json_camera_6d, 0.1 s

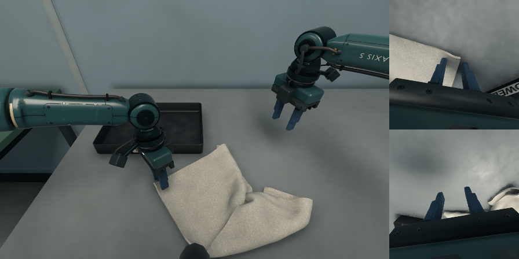R 254 -27 546, 0 74 68, 42 61 -67, 44. L -91 134 513, 8 83 55, -58 -41 70, 32. Base. Head 0 40. Camera 1253, 0 -77 -64
{"right": {"position": [0.254, -0.027, 0.546], "rotation": [0.905, -0.287, 0.313, 0.425, 0.614, -0.665], "gripper": 0.044}, "left": {"position": [-0.091, 0.134, 0.513], "rotation": [-0.811, 0.375, -0.450, -0.580, -0.413, 0.702], "gripper": 0.032}, "base": [0.000, 0.000, 0.000], "head": [0.000, 0.699]}

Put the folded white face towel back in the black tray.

{"right": {"position": [0.254, -0.027, 0.546], "rotation": [0.905, -0.287, 0.313, 0.425, 0.614, -0.665], "gripper": 0.044}, "left": {"position": [-0.091, 0.137, 0.514], "rotation": [-0.806, 0.379, -0.455, -0.586, -0.410, 0.699], "gripper": 0.032}, "base": [0.000, 0.000, 0.000], "head": [0.000, 0.700]}
